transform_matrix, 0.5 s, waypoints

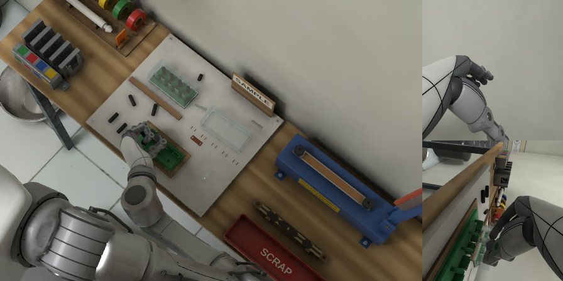R 436 -161 45, 85 -17 -50, 23 97 7, 0, tips 18 40 123, 19 61 124, 7 48 73, -11 44 65. L 442 54 699, 36 -89 -28, -91 -26 -33, 104, tips 9 10 133, 25 -112 135, 7 -113 135, -11 -113 131. Camera -13 -516 1665, 29 13 -95, 44 -90 1
right matrix: -0.478 0.234 0.847 0.436 0.176 0.970 -0.169 -0.161 -0.861 0.068 -0.505 0.045; gripper: 0.000; thumb: 0.018 0.040 0.123; index: 0.019 0.061 0.124; middle: 0.007 0.048 0.073; ring: -0.011 0.044 0.065
left matrix: -0.221 -0.906 0.360 0.442 -0.375 -0.262 -0.889 0.054 0.901 -0.331 -0.282 0.699; gripper: 0.104; thumb: 0.009 0.010 0.133; index: 0.025 -0.112 0.135; middle: 0.007 -0.113 0.135; ring: -0.011 -0.113 0.131

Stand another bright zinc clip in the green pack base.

right matrix: -0.479 0.234 0.846 0.430 0.176 0.970 -0.169 -0.159 -0.860 0.068 -0.506 0.044; thumb: 0.019 0.044 0.121; index: 0.020 0.057 0.122; middle: 0.007 0.048 0.072
left matrix: -0.222 -0.906 0.360 0.442 -0.374 -0.262 -0.889 0.054 0.900 -0.332 -0.281 0.699
